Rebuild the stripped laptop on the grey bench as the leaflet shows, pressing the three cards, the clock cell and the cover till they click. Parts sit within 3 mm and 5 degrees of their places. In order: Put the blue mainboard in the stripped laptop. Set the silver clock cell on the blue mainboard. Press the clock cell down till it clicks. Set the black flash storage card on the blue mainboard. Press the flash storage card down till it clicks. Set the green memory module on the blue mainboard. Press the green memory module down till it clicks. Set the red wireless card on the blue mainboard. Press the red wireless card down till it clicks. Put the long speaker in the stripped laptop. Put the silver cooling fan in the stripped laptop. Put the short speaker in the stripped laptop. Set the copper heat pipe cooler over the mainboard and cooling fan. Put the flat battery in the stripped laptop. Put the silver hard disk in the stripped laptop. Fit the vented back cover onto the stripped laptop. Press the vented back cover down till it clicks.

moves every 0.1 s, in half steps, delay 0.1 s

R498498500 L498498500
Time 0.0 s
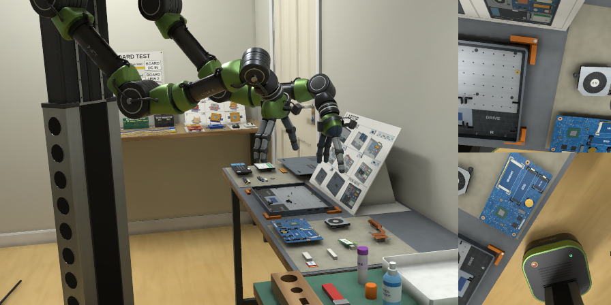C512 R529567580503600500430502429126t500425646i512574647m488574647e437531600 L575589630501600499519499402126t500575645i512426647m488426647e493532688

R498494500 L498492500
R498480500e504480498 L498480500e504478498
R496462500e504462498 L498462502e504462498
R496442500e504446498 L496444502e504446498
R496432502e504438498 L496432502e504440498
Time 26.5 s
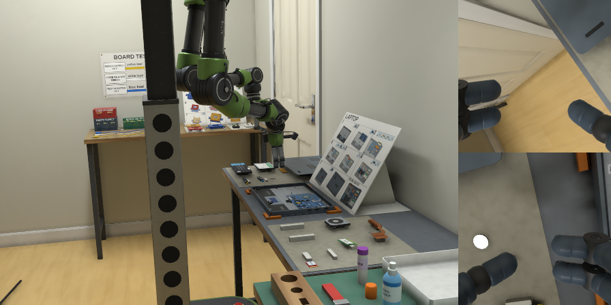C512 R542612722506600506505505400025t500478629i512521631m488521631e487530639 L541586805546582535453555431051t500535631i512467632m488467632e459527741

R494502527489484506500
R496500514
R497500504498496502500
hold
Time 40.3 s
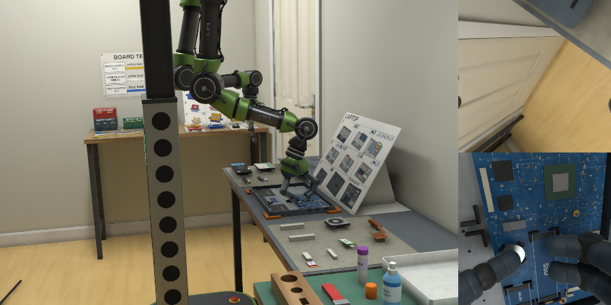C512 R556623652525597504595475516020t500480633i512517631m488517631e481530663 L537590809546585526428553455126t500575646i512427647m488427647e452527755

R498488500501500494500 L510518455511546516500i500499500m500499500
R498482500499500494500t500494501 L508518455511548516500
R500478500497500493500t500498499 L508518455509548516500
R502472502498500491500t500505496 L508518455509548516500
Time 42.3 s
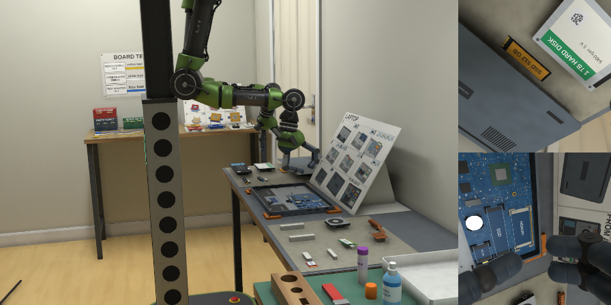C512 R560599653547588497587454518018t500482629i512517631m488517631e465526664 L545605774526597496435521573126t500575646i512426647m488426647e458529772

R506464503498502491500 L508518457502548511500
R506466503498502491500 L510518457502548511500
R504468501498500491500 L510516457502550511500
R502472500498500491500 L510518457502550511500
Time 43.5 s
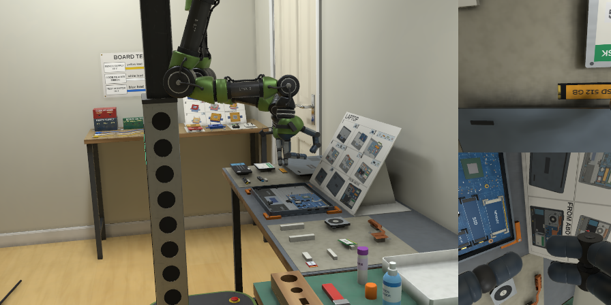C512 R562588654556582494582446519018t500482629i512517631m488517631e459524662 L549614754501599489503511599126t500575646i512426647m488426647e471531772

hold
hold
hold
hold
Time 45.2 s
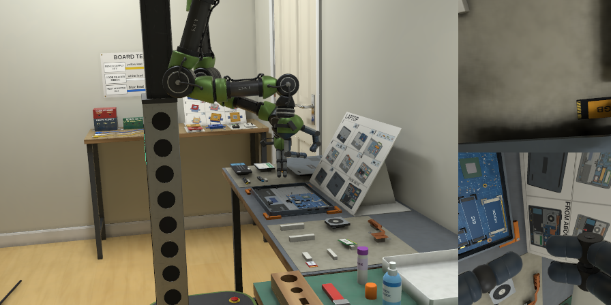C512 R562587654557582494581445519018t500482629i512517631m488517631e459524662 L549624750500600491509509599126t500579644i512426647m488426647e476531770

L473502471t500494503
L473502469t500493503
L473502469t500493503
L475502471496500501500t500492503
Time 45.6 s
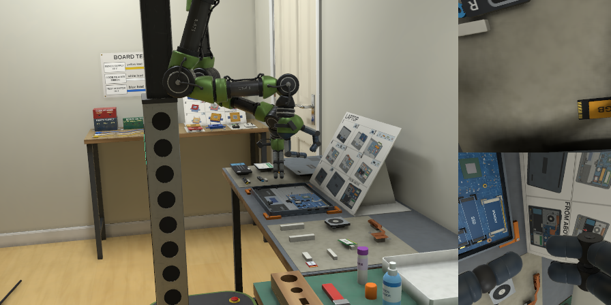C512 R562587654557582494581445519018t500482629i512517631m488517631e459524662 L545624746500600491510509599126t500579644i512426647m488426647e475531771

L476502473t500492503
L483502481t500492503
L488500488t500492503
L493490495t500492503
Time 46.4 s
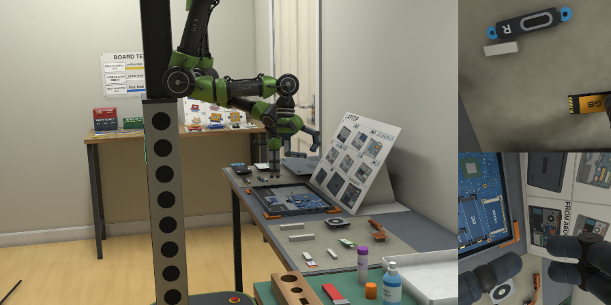C512 R562587654557582494581445519018t500482629i512517631m488517631e459524662 L541621741499599490510510599126t500569647i512426647m488426647e473531772

Lt500505498
Lt500504498
hold
Lt500497499i500505500m500505500
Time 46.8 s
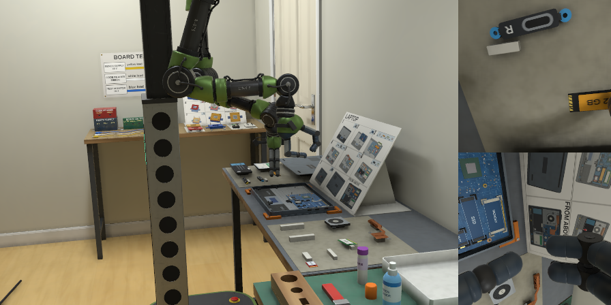C512 R562587654557582494581445519018t500482629i512517631m488517631e459524662 L541621741499599489510511599126t500574646i512426647m488426647e472531772

L500492500502508498500t500488500i500512500m500512500
L498484500503518494500
L498474500506530491500t500489499i500510499m500510499
L498468502506538489500t500490499i500510499m500510499
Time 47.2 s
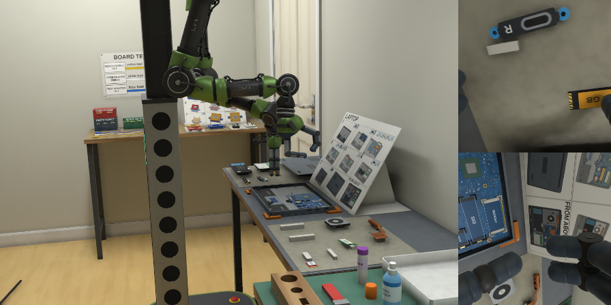C512 R562587654557582494581445519018t500482629i512517631m488517631e459524662 L541620741499600490513510599111t500565646i512436647m488436647e472531773

L499466506506544487500t500489500i500511500m500511500
L500468512506546487500t500488500i500512500m500512500
L499474518508548487500t500488497i500512498m500512498
L502480525508548487500t500488493i500512494m500512494
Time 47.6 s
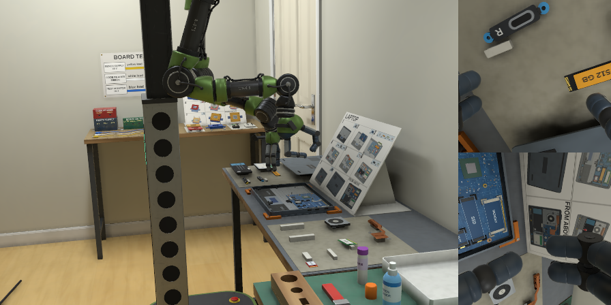C512 R562587654557582494581445519018t500482629i512517631m488517631e459524662 L541615742504600493534505594086t500552646i512449647m488449647e467530776

L501486531508548487500t500487486i500513487m500513487
L504492535506546487500t500487487i500512486m500512486
L503494539506546487500t500488491i500511490m500511490
L505498542508548491500t500489496i500510496m500510496
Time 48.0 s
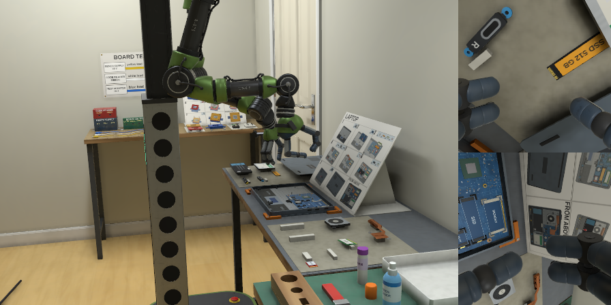C512 R562587654557582494581445519018t500482629i512517631m488517631e459524662 L542612746509600496558499582051t500535633i512466635m488466635e460529781

L503500541509548496500t500491499i500510499m500510499
L505502540509548498500i500505500m500505500
L506506536508548499500t500495500i500505500m500505500
L504510533508550499500t500498499i500502499m500502499
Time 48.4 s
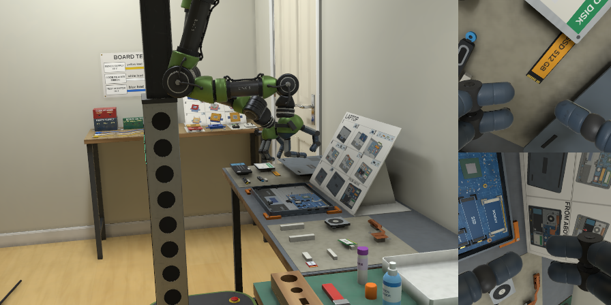C512 R562587654557582494581445519018t500482629i512517631m488517631e459524662 L543612752511599497576494564029t500523630i512477631m488477631e453527783

L503518527510550502500t500494497i500505498m500505498
L502522521510548502500t500498499i500502499m500502499
L502528513510548502500t500495498i500503499m500503499
L501532506508544499500t500500501i500500501m500500501
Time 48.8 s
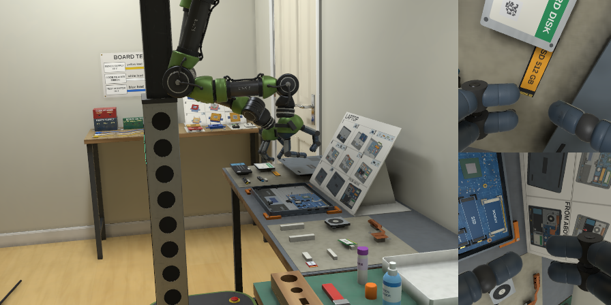C512 R562587654557582494581445519018t500482629i512517631m488517631e459524662 L543614757509600499591492541020t500518628i512481629m488481629e449527782

L499530504506538499500t500502502
L500524502504530499500
hold
L500506500502510500500
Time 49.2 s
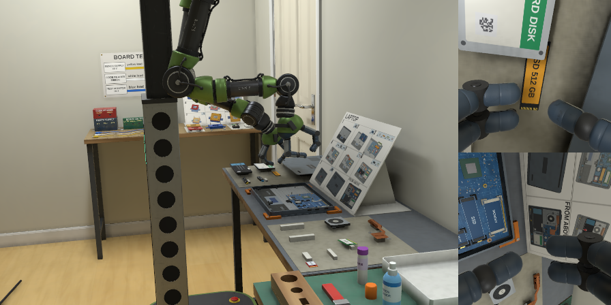C512 R562587654557582494581445519018t500482629i512517631m488517631e459524662 L544619758509600501598491520021t500519629i512481630m488481630e449527780

hold
hold
hold
hold
L497516504500498500500
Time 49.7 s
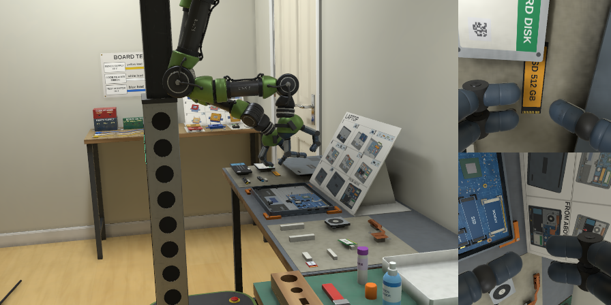C512 R562587654557582494581445519018t500482629i512517631m488517631e459524662 L544620758509600502598491515022t500520630i512481630m488481630e449527780

L497532506498496502500
L497542506
L499542504
L498536502500500500500
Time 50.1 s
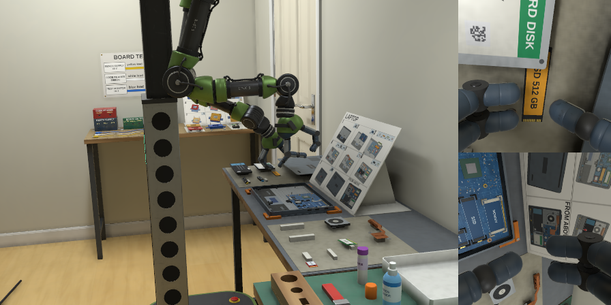C512 R562587654557582494581445519018t500482629i512517631m488517631e459524662 L543624759508600501598492517022t500520630i512481630m488481630e450527779

L498528502
L498518500
L500508500
hold
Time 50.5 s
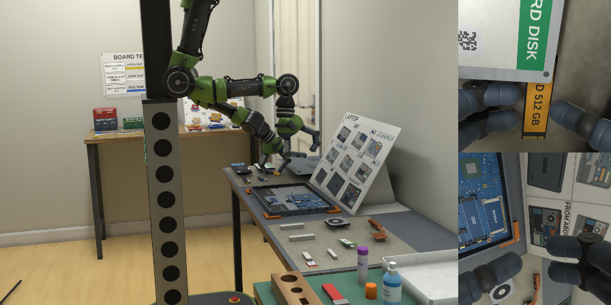C512 R562587654557582494581445519018t500482629i512517631m488517631e459524662 L543629759508600501598492517022t500520630i512481630m488481630e453528778

hold
Lt500496500i500504501m500504501
Lt500495500
Lt500495500i500505500m500505500
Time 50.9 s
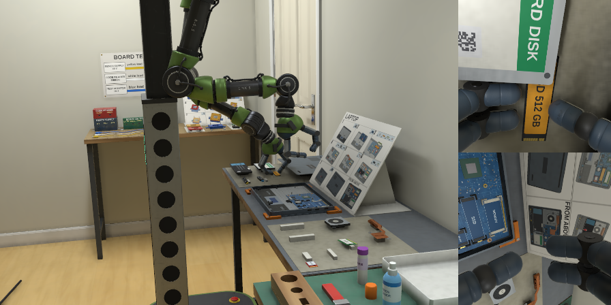C512 R562587654557582494581445519018t500482629i512517631m488517631e459524662 L543629759508600501598492517019t500518630i512482631m488482631e453528778

Lt500495500i500505500m500505500
Lt500495500i500505500m500505500
Lt500499500i500501500m500501500
Lt500497497i500502498m500502498
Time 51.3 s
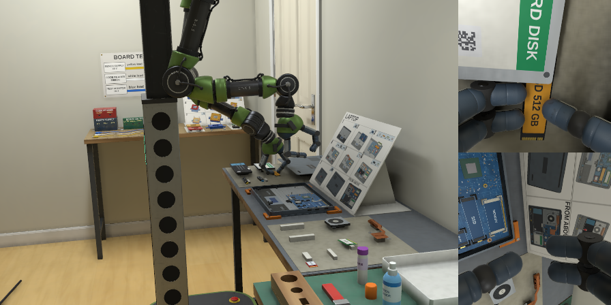C512 R562587654557582494581445519018t500482629i512517631m488517631e459524662 L543629759508600501598492517012t500514631i512486631m488486631e453528778

Lt500495496i500503497m500503497
Li500503498
hold
Lm500504499
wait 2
L500494500
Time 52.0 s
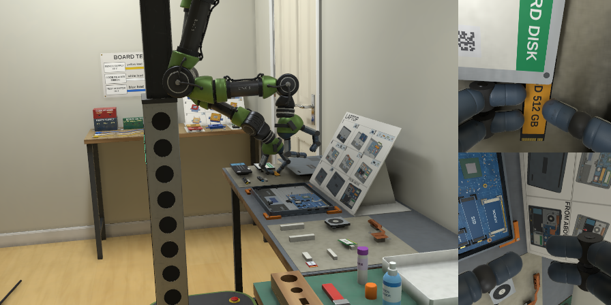C512 R562587654557582494581445519018t500482629i512517631m488517631e459524662 L543629759508600501598492517012t500514629i512485630m488485630e453528778

L498484500
L495466493
L491450484498500500500
L484444475
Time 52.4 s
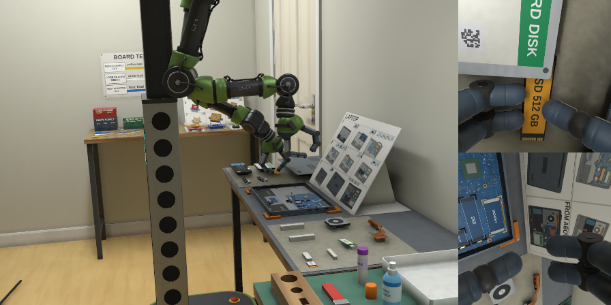C512 R562587654557582494581445519018t500482629i512517631m488517631e459524662 L543626758508600501598492517012t500514629i512485630m488485631e452527778

L481446470496500501500i500503499
L486462477i500502500
L492478486t500500502i500502501m500502501
Lt500498502i500503501m500504501
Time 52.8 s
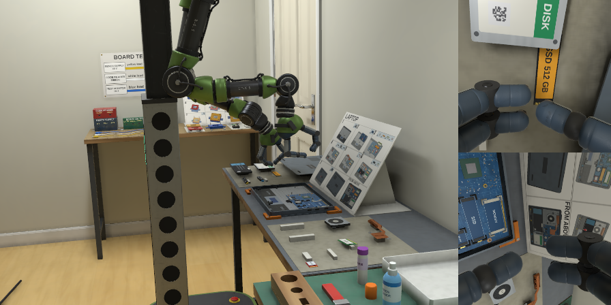C512 R562587654557582494581445519018t500482629i512517631m488517631e459524662 L541618754508600499598492517004t500510627i512489629m488489629e448526782

Lt500498502i500504501
Lt500496501i500504500m500505500
Li500505500m500504500
Lt500499499i500501499m500501499
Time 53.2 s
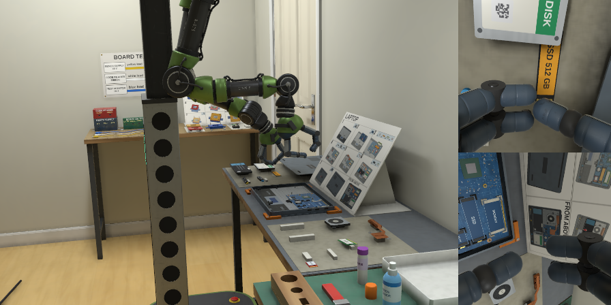C512 R562587654557582494581445519018t500482629i512517631m488517631e459524662 L541618754508600499598493517000t500507629i512493630m488494630e448526782

Lt500497498i500503499m500503499
L498496510498494498500t500496498
L500490522499486494500m500503499
L499480540498474489500t500499500i500501500m500501500
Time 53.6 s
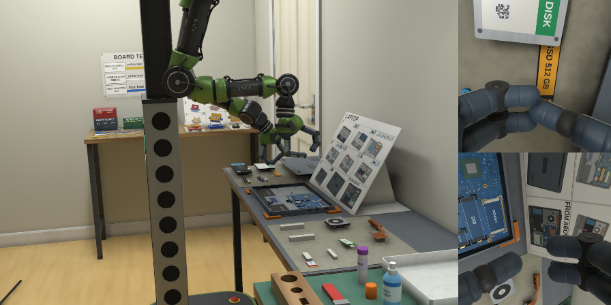C512 R562587654557582494581445519018t500482629i512517631m488517631e459524662 L541618755508600499598492518000t500505628i512495630m488496630e448526782

L500474555497464485500
L500470565497458483500
L501468571495454481500
L501466573497454481500
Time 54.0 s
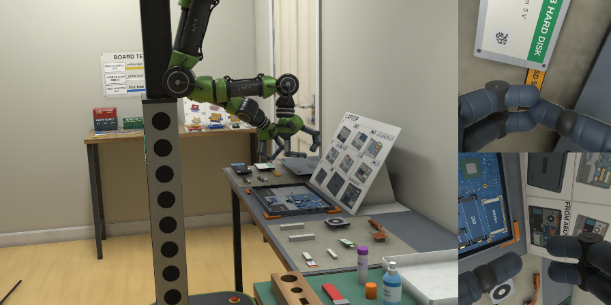C512 R562587654557582494581445519018t500482629i512517631m488517631e459524662 L541614763516599499592486536000t500505629i512495630m488495630e443524782

L501466573497452481500
L501466573497452481500
L501468573495452481500
L501468573495452481500
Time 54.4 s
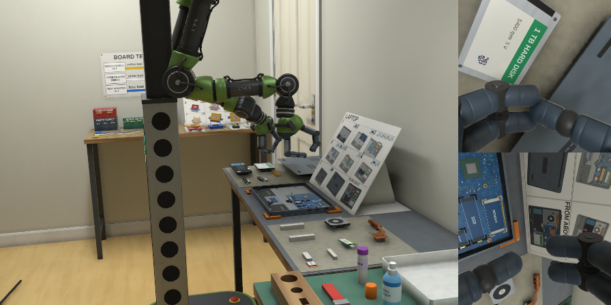C512 R562587654557582494581445519018t500482629i512517631m488517631e459524662 L542609774525597502578479559000t500505629i512495630m488495630e437523778

L501468573495452481500
L501466573497452481500
L503466572497452481500
L501466571497452481500
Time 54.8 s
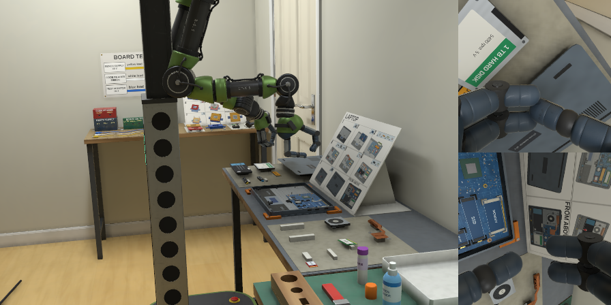C512 R562587654557582494581445519018t500482629i512517631m488517631e459524662 L542603786534594506558474577000t500505629i512495630m488495630e434521773

L501468571497452481500
L501466571497452481500
L503466572497452483500
L503466572495452483500
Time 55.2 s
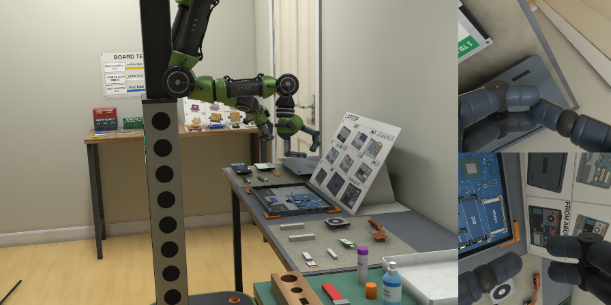C512 R562587654557582494581445519018t500482629i512517631m488517631e459524662 L543598797541590514533471590000t500505629i512495630m488495630e434521768

L503466572495452481500
L501468573495452481500
L501468573497452481500
L501468571497454483500
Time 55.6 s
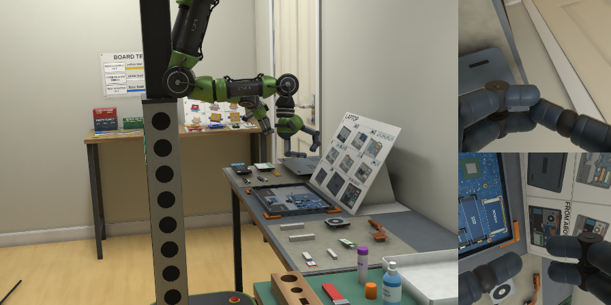C512 R562587654557582494581445519018t500482629i512517631m488517631e459524662 L544593809545587522506472596000t500505629i512495630m488495630e437522763

L504468568497454483500
L501472559497460485500
L501478549498468487500
L500484533499478492500
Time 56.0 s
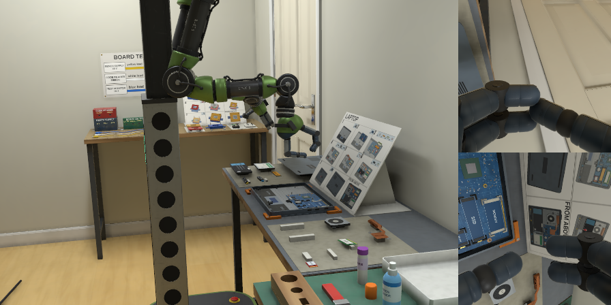C512 R562587654557582494581445519018t500482629i512517631m488517631e459524662 L544588819546583531481475595000t500505629i512495630m488495630e442524761

hold
hold
L500498502
hold
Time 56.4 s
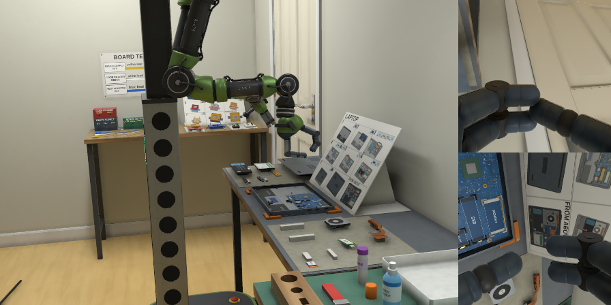C512 R562587654557582494581445519018t500482629i512517631m488517631e459524662 L544587823546582534474476593000t500505629i512495630m488495630e444525760

hold
hold
hold
L500500500
L502500500
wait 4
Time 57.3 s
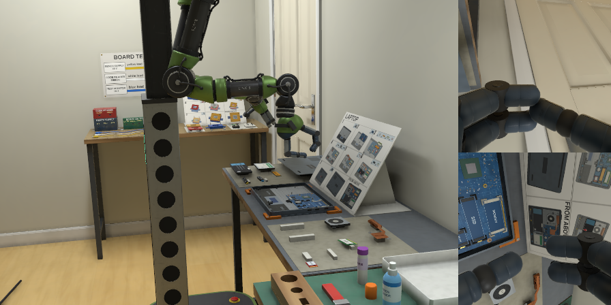C512 R562587654557582494581445519018t500482629i512517631m488517631e459524662 L545587823546582534474476593000t500505629i512495630m488495630e444525760

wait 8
L498500498
L499504486499508504500t500501500i500499500m500499500
L499510471501518506500t500507500i500493500m500493500
L498518453502528511500t500513500i500488500m500488500
L499524441503536515500t500513500i500488500m500487500
L498528431505542517500t500509501
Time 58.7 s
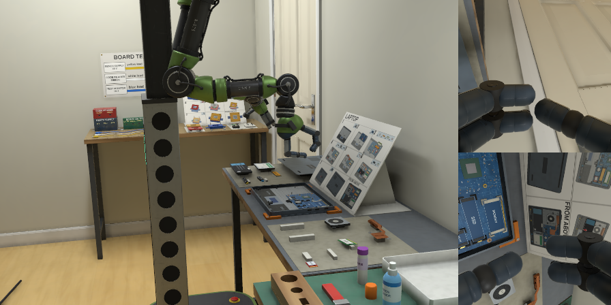C512 R562587654557582494581445519018t500482629i512517631m488517631e459524662 L545588819546583532481475595005t500511629i512490630m488490630e443524761

L499528427505546519500
L498528424505546519500
L498530424505548519500
L498530424505548519500
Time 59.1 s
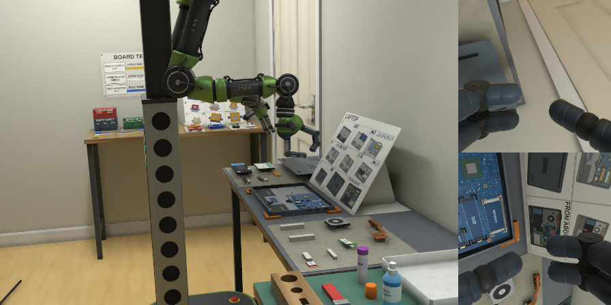C512 R562587654557582494581445519018t500482629i512517631m488517631e459524662 L545592808544587524506471596021t500520630i512482630m488481630e438523764

L500530425505548517500
L500530425503546517500
L500530425503546519500
L500530425503546519500
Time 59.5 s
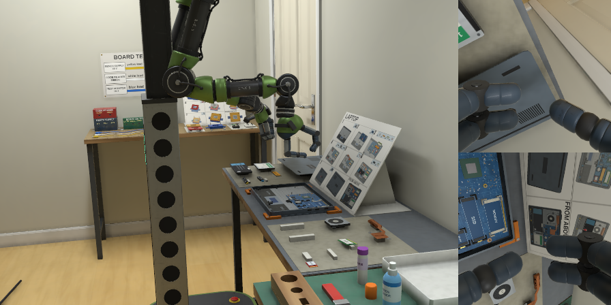C512 R562587654557582494581445519018t500482629i512517631m488517631e459524662 L544597796540590516532470590022t500520630i512482630m488481630e436522770

L500530425505548519500
L500530423505548519500
L500528423505548519500
L500528423505546519500
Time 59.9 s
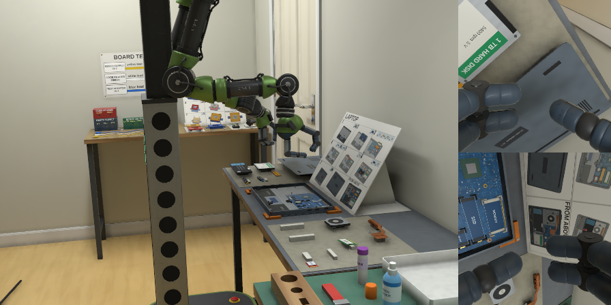C512 R562587654557582494581445519018t500482629i512517631m488517631e459524662 L544602784533594509557472578022t500520630i512482630m488481630e436522776

L500530423503546519500
L502530423503546519500
L501530425503546519500
L499532429505546519500
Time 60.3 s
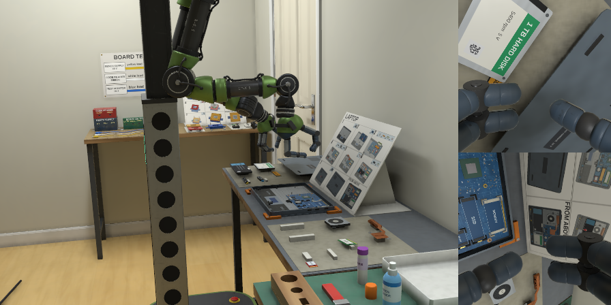C512 R562587654557582494581445519018t500482629i512517631m488517631e459524662 L544607772525597504577477560022t500520630i512482630m488481630e440523780

L500534433505546519500
L500542445503546519500
L502548458503544517500
L501548474501538514500
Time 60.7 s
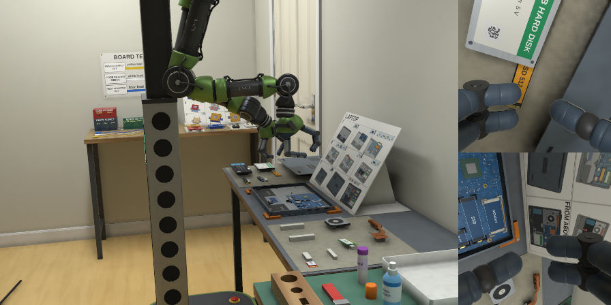C512 R562587654557582494581445519018t500482629i512517631m488517631e459524662 L543613761516599502591485538022t500520630i512482630m488481630e445525782

L501542486502528511500
L501526494501518506500
hold
hold
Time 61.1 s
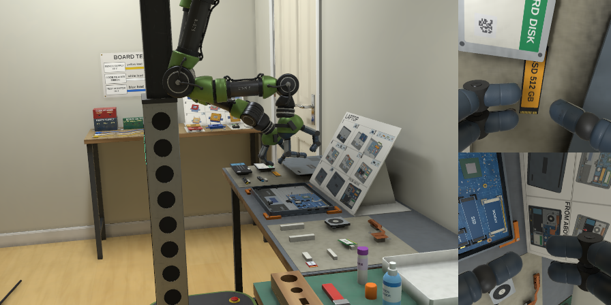C512 R562587654557582494581445519018t500482629i512517631m488517631e459524662 L543620758509600502597491522022t500520630i512482630m488481630e449527780

hold
L498500500
hold
L498504500
L498516502
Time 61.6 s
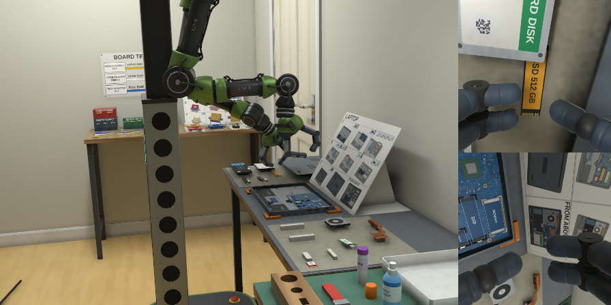C512 R562587654557582494581445519018t500482629i512517631m488517631e459524662 L543620758509600501598491520022t500520630i512482630m488481630e449527780

L498532502502500500500
L498542502
L500542500
L500536500
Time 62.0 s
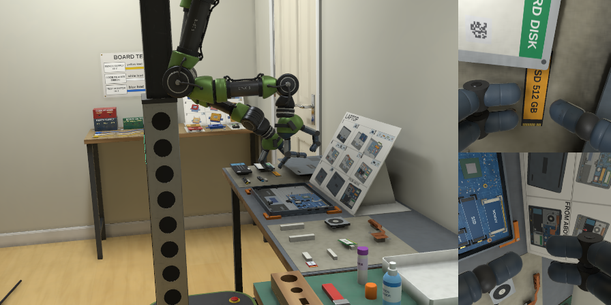C512 R562587654557582494581445519018t500482629i512517631m488517631e459524662 L543625758509600502598491520022t500520630i512482630m488481630e451527779

L500528500
L500518500
hold
hold
